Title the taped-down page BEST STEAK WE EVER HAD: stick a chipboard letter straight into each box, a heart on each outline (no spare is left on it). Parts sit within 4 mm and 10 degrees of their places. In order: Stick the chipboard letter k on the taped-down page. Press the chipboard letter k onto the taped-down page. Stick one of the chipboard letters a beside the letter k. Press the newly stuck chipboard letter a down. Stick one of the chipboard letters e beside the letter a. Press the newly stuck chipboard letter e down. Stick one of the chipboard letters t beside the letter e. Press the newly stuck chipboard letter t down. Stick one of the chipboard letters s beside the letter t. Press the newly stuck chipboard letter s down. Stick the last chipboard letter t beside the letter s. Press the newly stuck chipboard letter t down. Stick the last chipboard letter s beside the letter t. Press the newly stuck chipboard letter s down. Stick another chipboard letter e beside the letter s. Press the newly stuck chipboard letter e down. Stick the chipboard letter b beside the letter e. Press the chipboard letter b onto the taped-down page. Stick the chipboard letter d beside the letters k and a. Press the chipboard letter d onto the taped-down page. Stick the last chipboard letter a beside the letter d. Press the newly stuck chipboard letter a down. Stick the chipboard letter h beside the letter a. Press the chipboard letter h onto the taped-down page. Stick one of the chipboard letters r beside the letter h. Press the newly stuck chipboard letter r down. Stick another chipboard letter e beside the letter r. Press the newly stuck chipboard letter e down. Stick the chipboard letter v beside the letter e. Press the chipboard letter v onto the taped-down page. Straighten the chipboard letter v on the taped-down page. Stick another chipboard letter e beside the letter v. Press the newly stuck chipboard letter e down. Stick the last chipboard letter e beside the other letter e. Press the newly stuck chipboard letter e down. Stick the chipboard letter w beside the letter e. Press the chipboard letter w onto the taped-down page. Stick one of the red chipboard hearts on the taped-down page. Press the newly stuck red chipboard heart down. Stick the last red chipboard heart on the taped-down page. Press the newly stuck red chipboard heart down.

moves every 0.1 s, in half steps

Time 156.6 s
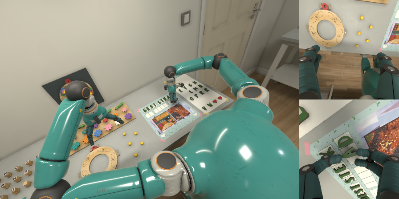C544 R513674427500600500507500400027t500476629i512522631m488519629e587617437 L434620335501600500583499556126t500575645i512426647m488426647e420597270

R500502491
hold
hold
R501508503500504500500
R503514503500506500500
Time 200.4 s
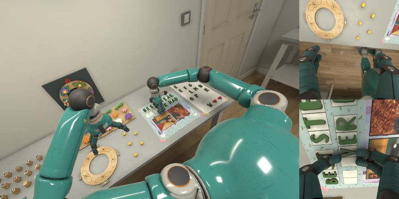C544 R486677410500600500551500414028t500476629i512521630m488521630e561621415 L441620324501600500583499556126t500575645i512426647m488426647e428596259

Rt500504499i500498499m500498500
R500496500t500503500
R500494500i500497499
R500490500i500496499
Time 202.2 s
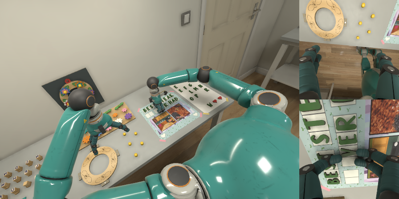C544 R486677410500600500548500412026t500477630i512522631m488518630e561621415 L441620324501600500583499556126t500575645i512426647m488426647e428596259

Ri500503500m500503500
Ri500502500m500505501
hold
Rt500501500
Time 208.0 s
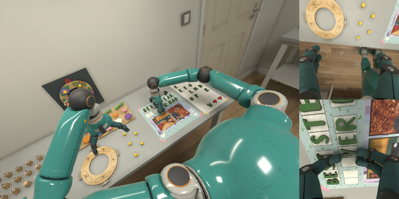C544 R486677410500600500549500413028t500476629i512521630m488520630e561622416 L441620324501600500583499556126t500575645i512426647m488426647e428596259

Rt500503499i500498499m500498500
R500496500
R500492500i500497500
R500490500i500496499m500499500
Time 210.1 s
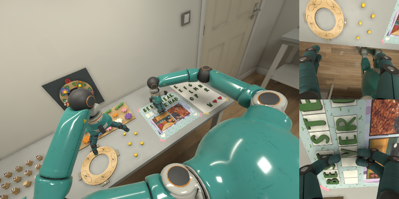C544 R486677410500600500549500413032t500474630i512524631m488522630e561622416 L441620324501600500583499556126t500575645i512426647m488426647e428596259

Rt500501500m500503501
R500498500m500502500
R500494500
R501490498
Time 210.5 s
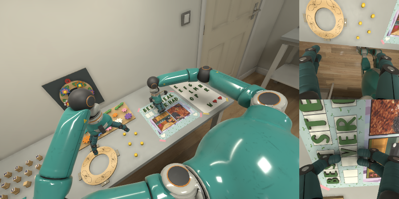C544 R486676410500600500549500413032t500475630i512524631m488524631e561621416 L441620324501600500583499556126t500575645i512426647m488426647e428596259

R510492492
R518498484
R518502484
R512504488
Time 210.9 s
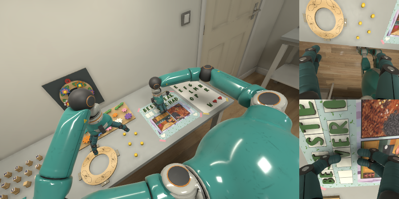C544 R490676407500600500549500413032t500475630i512524631m488524631e564621417 L441620324501600500583499556126t500575645i512426647m488426647e428596259

R507510494
R503514499
R500510500
hold
R501508498
hold
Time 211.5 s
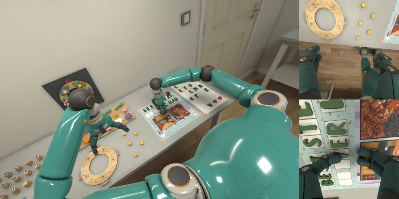C544 R490677407499600501549501413032t500475628i512524631m488524631e564622417 L441620324501600500583499556126t500575645i512426647m488426647e428596259

R501506498
R501496498t500499502
R502484501
R508478512
R516480527500502500500t500498500i500502500m500502500
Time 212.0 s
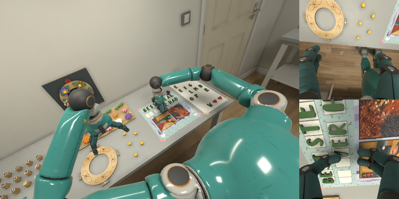C544 R491674408500600500549500413033t500474630i512524631m488524631e565620418 L441620324501600500583499556126t500575645i512426647m488426647e428596259

R529484548500504500500t500499499
R539484568500506500500
R548488583500506500500
R551492591500506500500
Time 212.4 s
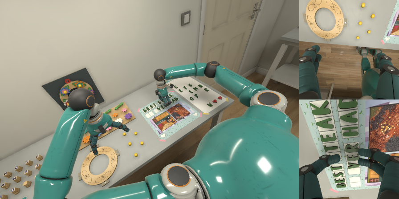C544 R499671421500600500546500411036t500473629i512526631m488526631e574618421 L441620324501600500583499556126t500575645i512426647m488426647e428596259

R553498595500506500500
R553500595500508500500
R553500595500508500500
R554500593500508500500
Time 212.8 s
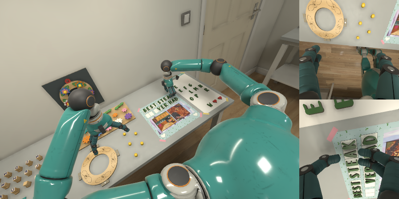C544 R510671442500600500541500409036t500473629i512526631m488526631e583618424 L441620324501600500583499556126t500575645i512426647m488426647e428596259

R550504589501506498500
R546506583501506498500
R538508566
R527510547502504501500
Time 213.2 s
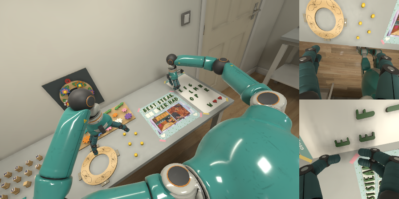C544 R520672460500600499537499407036t500473629i512526631m488526631e586618424 L441620324501600500583499556126t500575645i512426647m488426647e428596259

R515506525
R505502509
hold
hold
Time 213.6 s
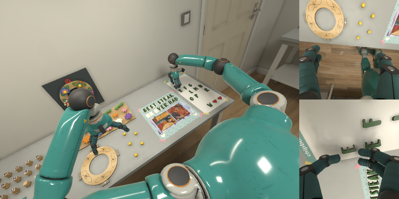C544 R522673463500600500536500407036t500473629i512526631m488526631e586618424 L441620324501600500583499556126t500575645i512426647m488426647e428596259

hold
hold
R501510498
R501518498
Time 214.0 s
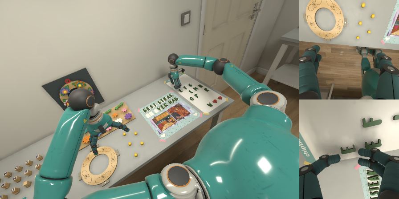C544 R522674463500600500536500407036t500473629i512526631m488526631e586619424 L441620324501600500583499556126t500575645i512426647m488426647e428596259

R500520500
R500516500500498500500
R500512500
R500508500
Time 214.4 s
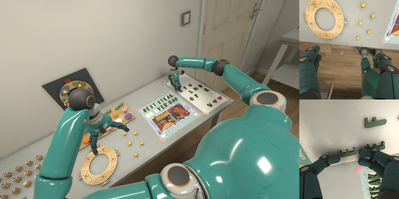C544 R522677463500600500537500407036t500473629i512526631m488526631e586620424 L441620324501600500583499556126t500575645i512426647m488426647e428596259

hold
hold
R500500500t500505500i500495499m500496500
Rt500506500i500494499m500495500
Rt500502500m500495500
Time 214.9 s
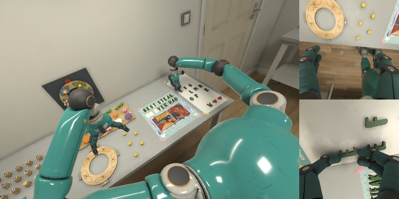C544 R522677463500600500537500407030t500476630i512523631m488523631e586621424 L441620324501600500583499556126t500575645i512426647m488426647e428596259

Rt500499500i500498500m500498500
Rt500500499i500498499m500500499
Rt500502499m500500499
Rt500503499i500497499m500498499
hold
R500498500t500503499
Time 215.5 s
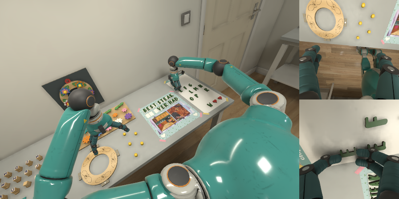C544 R522677463500600500537500407028t500476629i512522631m488520630e586621424 L441620324501600500583499556126t500575645i512426647m488426647e428596259

R498494499
R495490496
R490484484i500496499
R478482470
